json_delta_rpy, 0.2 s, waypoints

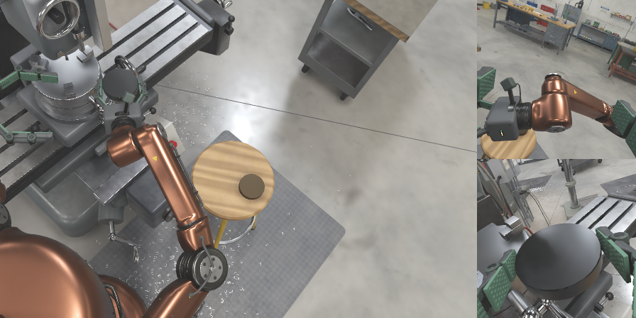R 507 432 1144, 41 84 -36, 90 -44 0, 99. L 304 310 1379, 85 -51 -14, -51 -86 6, 138. Camera 235 -219 2225, 35 23 -91, 79 -59 16

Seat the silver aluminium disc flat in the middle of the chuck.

{"right": {"position": {"x": -55.5, "y": 48.2, "z": 9.8}, "rotation": {"roll": 0.2, "pitch": -0.1, "yaw": 4.9}, "grip": 0.65}, "left": {"position": {"x": 0.0, "y": 0.0, "z": 0.1}}}
